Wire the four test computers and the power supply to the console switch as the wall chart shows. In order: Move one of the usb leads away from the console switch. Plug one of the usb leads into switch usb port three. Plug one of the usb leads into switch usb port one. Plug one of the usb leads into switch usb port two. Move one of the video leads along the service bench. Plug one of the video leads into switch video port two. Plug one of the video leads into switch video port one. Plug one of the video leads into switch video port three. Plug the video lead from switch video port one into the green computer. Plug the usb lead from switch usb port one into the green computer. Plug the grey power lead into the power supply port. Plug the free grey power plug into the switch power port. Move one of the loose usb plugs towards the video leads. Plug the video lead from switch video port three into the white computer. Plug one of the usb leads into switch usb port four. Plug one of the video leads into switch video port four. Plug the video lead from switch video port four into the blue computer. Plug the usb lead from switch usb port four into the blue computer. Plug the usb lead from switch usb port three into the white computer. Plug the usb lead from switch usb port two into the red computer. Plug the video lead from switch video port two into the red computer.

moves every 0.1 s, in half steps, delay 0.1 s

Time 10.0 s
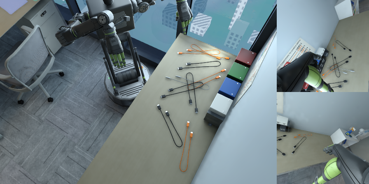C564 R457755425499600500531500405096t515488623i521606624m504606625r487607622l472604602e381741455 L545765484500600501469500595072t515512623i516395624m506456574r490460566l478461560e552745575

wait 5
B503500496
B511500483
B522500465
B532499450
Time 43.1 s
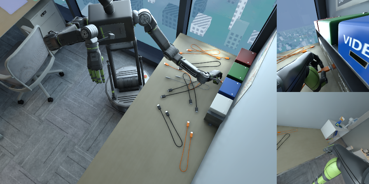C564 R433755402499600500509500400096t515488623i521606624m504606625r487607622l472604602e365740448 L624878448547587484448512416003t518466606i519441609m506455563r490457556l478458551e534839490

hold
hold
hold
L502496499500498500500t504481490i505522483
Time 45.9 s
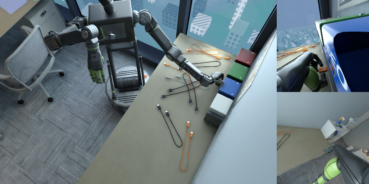C564 R434755402499600500509500400096t515488623i521606624m504606625r487607622l472604602e365740448 L627878445550586488457512411013t515472605i517432609m506456565r490457557l478459551e537830482

L483474510496500500500i500501499m500500506r500503504l501502504
L477466516496500500500t501501501m500500505r500502504l500501504
L473462521497500502500m500500504
L472460528497498502500
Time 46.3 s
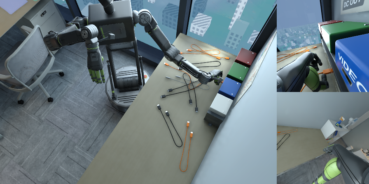C564 R434755402499600500509500400096t515488623i521606624m504606625r487607622l472604602e365740448 L624872447549586486457510410018t516476606i517430608m506456572r490461563l478461557e535836486

L491466554497498502500r500500502l501500502
L514474582497496502500
L539486600496496500500r500499501
L552496604496496500500r500499501
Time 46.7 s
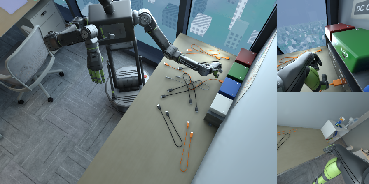C564 R433755402499600500509500400096t515488623i521606624m504606625r487607622l472604602e365740448 L624866460548586484458506409018t517476606i517430608m506456574r490461565l479461560e533842494

L558502605497494502500
L556502602497494502500
L557504603497494499500e532490553
L555508600497494499500
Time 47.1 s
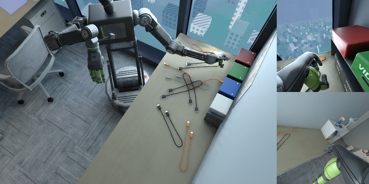C564 R434755402499600500510500400096t515488623i521606624m504606625r487607622l472604602e365740448 L636868482547586483462503408018t517476606i517430608m506456574r490460566l479461560e538843506

L546526589497496502500
L535542570497498502500
L519542540496498500500
L505530516
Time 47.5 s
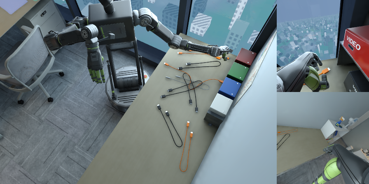C564 R434755402499600500509500400096t515488623i521606624m504606625r487607622l472604602e365741448 L646875499547587482464501407018t517476606i517430608m506456574r490460566l479461560e543841515

L498516504
L497506502
hold
hold
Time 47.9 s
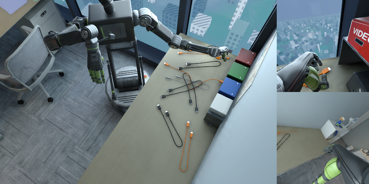C564 R433755402499600500509500400096t515488623i521606624m504606625r487607622l472604602e365741448 L647879500547586482464500407018t517476606i517430608m506456574r490460566l479461560e544841516

hold
L503504501498502501500
L507510500498504501500
L504512500500504500500
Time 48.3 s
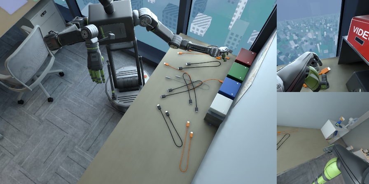C564 R434755402499600500509500400096t515488623i521606624m504606625r487607622l472604602e365741448 L648880500547586481463499407018t517476606i517430608m506456574r490460566l479461560e544840515

L500512500
L497514502501502502500
L497512502
L497510502500500500500
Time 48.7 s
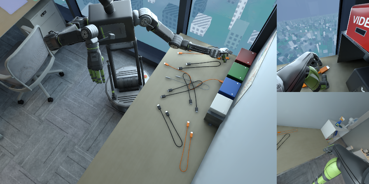C564 R434755402499600500509500400096t515488623i521606624m504606625r487607622l472604602e365741448 L648883500545587481461500408018t517476606i517430608m506456574r490460566l479461560e544840515

L498506504
hold
hold
L498498501
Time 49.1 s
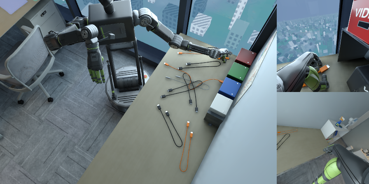C564 R434755402499600500509500400096t515488623i521606624m504606625r487607622l472604602e365741448 L648885500546587481462500408018t517476606i517430608m506456574r490460566l479461560e544840515

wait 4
L497498502
L497502502
L497506502t500500501
L498496501
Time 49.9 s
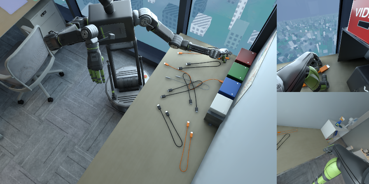C564 R434755402499600500509500400096t515488623i521606624m504606625r487607622l472604602e365741448 L648885500546587481461500408018t517476606i517430608m506456574r490460566l479461560e545840515

hold
hold
hold
L497498502
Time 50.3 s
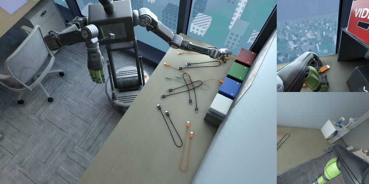C564 R434755402499600500509500400096t515488623i521606624m504606625r487607622l472604602e365741448 L648885500546587481462500408017t517476607i517430607m506456574r490460566l479461560e545839515

hold
hold
Lt500500499
hold
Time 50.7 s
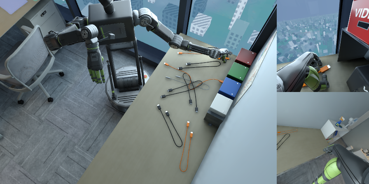C564 R434755402499600500509500400096t515488623i521606624m504606625r487607622l472604602e365741448 L648885500546587481462500408017t517476607i517430607m506456574r490460566l479461560e545839515

Lt500498499i500502500
L498496501500502500500t500495500i501505500
L501494502502504499500
L501494502501504497500i500505500
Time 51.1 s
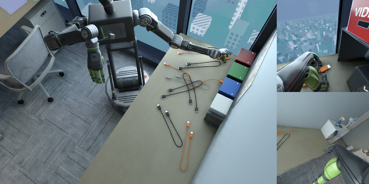C564 R434755402499600500509500400096t515488623i521606624m504606625r487607622l472604602e365741448 L648885500545587480461500408015t517474606i517432608m506456574r490460566l479461560e545840515

Li500505500
Lt500499500i500505500
Lt500503500i501505500
Li501505500
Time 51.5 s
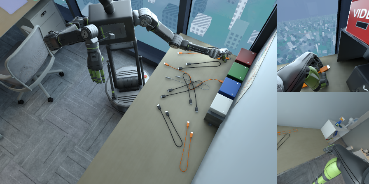C564 R434755402499600500509500400096t515488623i521606624m504606625r487607622l472604602e365741448 L649885500546587480459500409008t517470606i518438608m506456574r490460566l479461560e544840516

Li501505500
Li501505500
Li500505500
Li500501500
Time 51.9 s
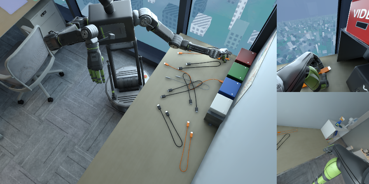C564 R434755402499600500509500400096t515488623i521606624m504606625r487607622l472604602e365741448 L649885500546587480459500409009t517474606i519444608m506456574r490460566l479461560e544840516

Lt500497499i500501498r500500499l500500499
Lt500494498i500503497m500500497r500500497l500500497
Lt500493498i501505497l501500497
Lm500500497r500500497
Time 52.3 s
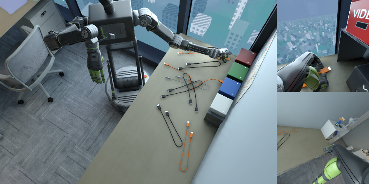C564 R434755402499600500509500400096t515488623i521606624m504606625r487607622l472604602e365741448 L649885500546587480459500409007t517472606i519444608m506456573r490460565l479461559e544840515

Li501508496m500500497r500500497l501499497
Li501508496m500500497
Lm500500497r500500497
Lm500500497r500500497l500500498
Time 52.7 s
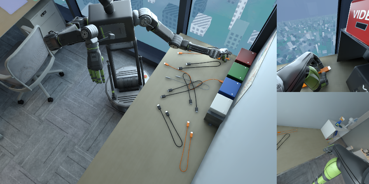C564 R433755402499600500509500400096t515488623i521606624m504606625r487607622l472604602e365741448 L649884500546586480459500409005t518470607i518443609m506456569r490460561l479460555e544840516

hold
Lm500500497r500499497l500500498
Lt500496497i502509495m500500497l500499498
L497488502t500491495i503514492m500499498l500499499
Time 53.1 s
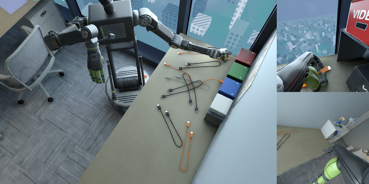C564 R434755402499600500509500400096t515488623i521606624m504606625r487607622l472604602e365741448 L649884500546586480459500409005t518470607i518443609m506456565r490460558l479460553e544840516

L497474502t501485491i504519487r499498500
L492456498500502500500t501484491i504520486m500499499r499498499l500499499
L482446492500504500500t501483490i505522485
L465456484500506500500
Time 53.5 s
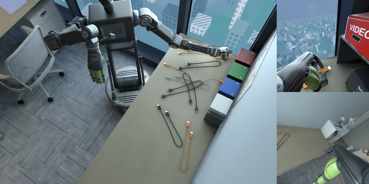C564 R434755402499600500510500400096t515488623i521606624m504606625r487607622l472604602e365741448 L647879499546587480459500409005t518469607i519443609m506455563r490458557l478459551e544840516

L449474477500510500500t501483489
L438488470500512500500
L434490467500514500500
L447498462498512501500
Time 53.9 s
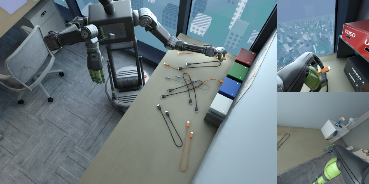C564 R433755402499600500509500400096t515488623i521606624m504606625r487607622l472604602e365741448 L636874493544587476452501412005t518469608i518443610m506455563r490457556l478458551e536847518

L471510455498510501500
L493512460500508500500
L504508479500504500500e510494494
L508502493
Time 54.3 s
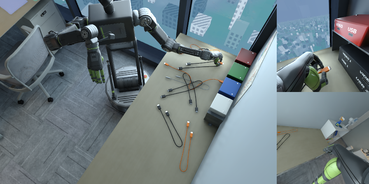C564 R434755402499600500509500400096t515488623i521606624m504606625r487607622l472604602e365741448 L631876485542587473446500416005t518469608i518443610m506455563r490457556l478458551e532850516

hold
L500496500
L498496501
hold
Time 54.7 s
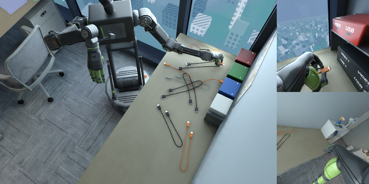C564 R434755402499600500509500400096t515488623i521606624m504606625r487607622l472604602e365741448 L632876484542587473446500416005t518469608i518443610m506455563r490457556l478458551e533849516

hold
hold
L513502495500504500500
L527506486500506500500
L532506483502506499500
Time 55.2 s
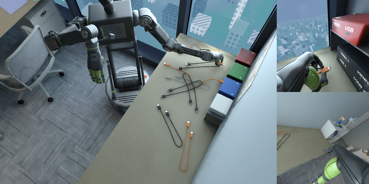C564 R434755402499600500509500400096t515488623i521606624m504606625r487607622l472604602e365741448 L633877483542587472445500417005t518469608i518443610m506455563r490457556l478458551e534849516

L532504483
L525500487499504498500
L517496490
L512498493
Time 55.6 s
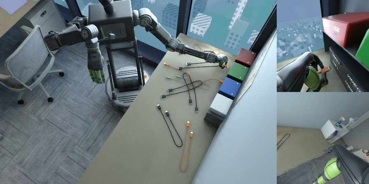C564 R434755402499600500509500400096t515488623i521606624m504606625r487607622l472604602e365741448 L640878479541587472442501418005t518469608i518443610m506455563r490457556l478458551e539844512

L509496495
L503496498
hold
L500496500
